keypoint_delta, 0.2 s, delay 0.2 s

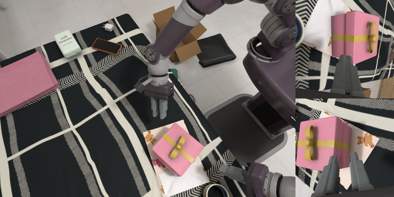R 35 632 250, 4 77 -64, -81 40 43, 22. L 237 630 54, -64 69 34, -40 -68 61, 0. Camera 1330, -1 90 44, 100 1 0

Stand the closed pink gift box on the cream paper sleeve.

done
